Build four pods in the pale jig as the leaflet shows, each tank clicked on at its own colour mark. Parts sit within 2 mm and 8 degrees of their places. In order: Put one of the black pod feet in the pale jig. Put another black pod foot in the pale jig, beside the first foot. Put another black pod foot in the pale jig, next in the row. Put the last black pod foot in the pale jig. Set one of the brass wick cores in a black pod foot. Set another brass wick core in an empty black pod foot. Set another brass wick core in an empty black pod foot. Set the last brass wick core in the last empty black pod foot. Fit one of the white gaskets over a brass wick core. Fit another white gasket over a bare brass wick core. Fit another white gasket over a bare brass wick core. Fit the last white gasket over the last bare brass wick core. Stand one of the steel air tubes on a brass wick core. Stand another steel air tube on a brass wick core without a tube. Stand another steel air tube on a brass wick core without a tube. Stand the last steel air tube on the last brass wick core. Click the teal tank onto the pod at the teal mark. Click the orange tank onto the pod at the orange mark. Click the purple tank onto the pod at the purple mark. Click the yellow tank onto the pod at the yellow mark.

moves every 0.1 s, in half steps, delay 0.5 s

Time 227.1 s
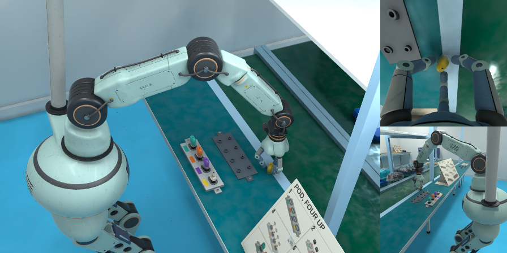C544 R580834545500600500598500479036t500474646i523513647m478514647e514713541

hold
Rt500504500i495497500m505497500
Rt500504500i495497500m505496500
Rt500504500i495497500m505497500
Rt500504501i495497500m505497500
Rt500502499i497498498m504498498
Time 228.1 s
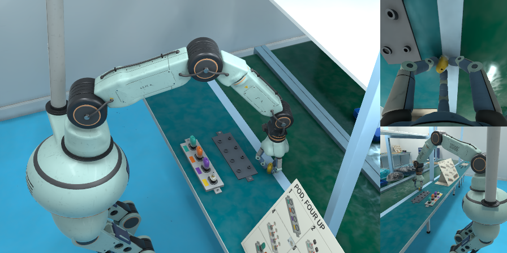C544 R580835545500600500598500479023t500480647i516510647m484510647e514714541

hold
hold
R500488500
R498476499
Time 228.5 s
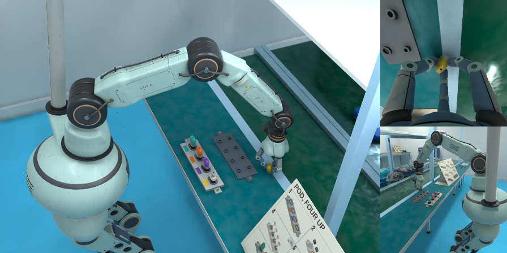C544 R579835545500600500598500479020t500480646i515509646m486509646e514714541

R488460496500496500500
R472448493500490500500
R449440488500482500500
R428442482499474502500t500506498i496495498m504496498
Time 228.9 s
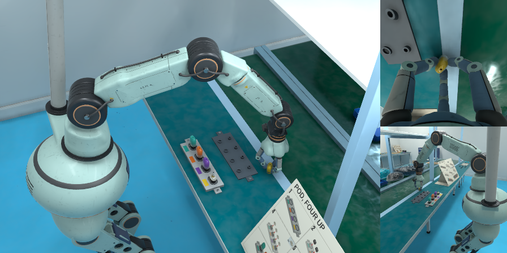C544 R579835545500600500598500479020t500480646i515509646m486509646e514714541

R412454476499468502500
R401468473499464502500
R395482471500462503500
R395494471500462503500
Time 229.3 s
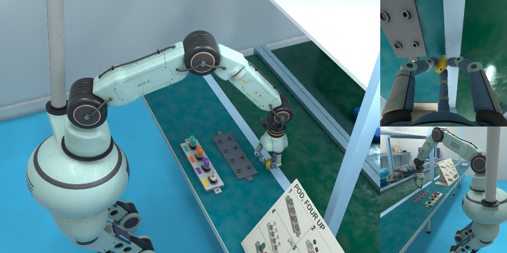C544 R577827544501600500598499482020t500480646i515509646m486509646e511706540

R397500472499462502500
R400502475499464502500
R418508479499470502500
R437514483500476503500
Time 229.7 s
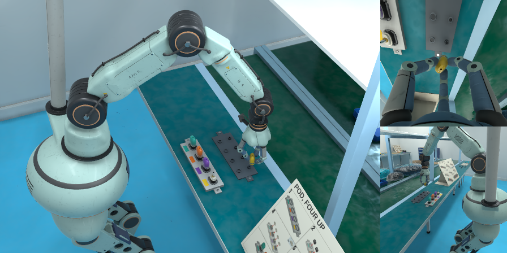C544 R559816539501600500600499505020t500480647i515508646m486509646e500689538

R462514490500486503500
R482512494499494502500t500506497m503495498
hold
R497502500
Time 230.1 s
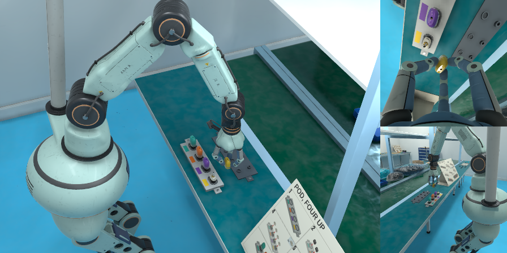C544 R537816533501600500595499532020t500480647i515508646m486509646e491679536

hold
R500500500
hold
R502502501
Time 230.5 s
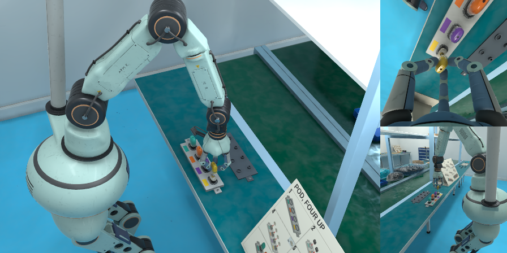C544 R527818531500600500590500543020t500480646i515508646m486508646e489677535

R502506501
R502512501
R502516501500502500500
R500520500
R500524500
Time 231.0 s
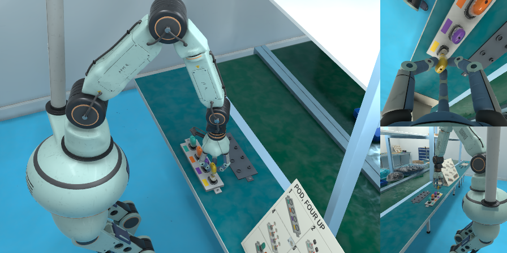C544 R527819531500600500590500543020t500479646i515508646m485508646e489677535

R500522500
R500520500
R500516500
R500510500
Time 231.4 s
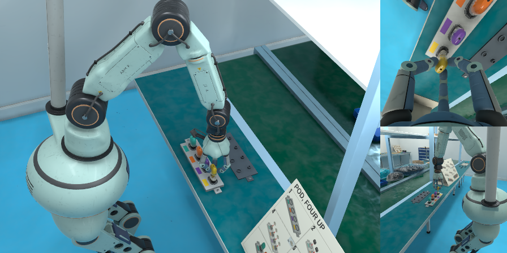C544 R527822531500600500590500543020t500479646i515508646m485508646e491679535

hold
hold
hold
R500502500t500511496i493492496m507494497
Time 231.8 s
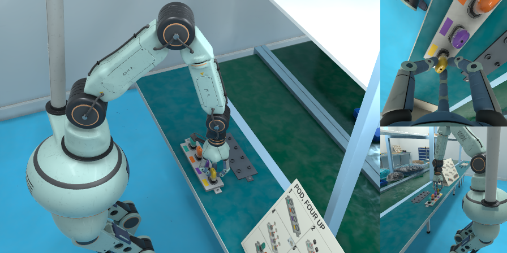C544 R527826531500600500591500542020t500479646i515508646m485508646e495682535

R500504500t500512495i490491494m510492495
R500506500t500513495
R500508500t500512495i490491494
R500510500i491491494
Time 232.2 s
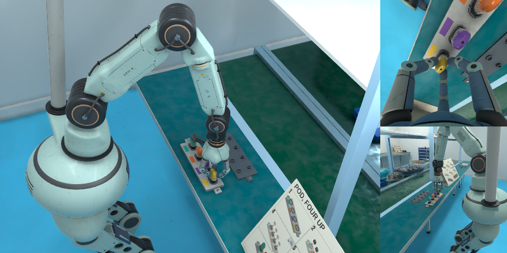C544 R527827531500600500590500543020t500479646i515508646m485508646e495683535

R500512500
R500514500
R500514500
R500514500
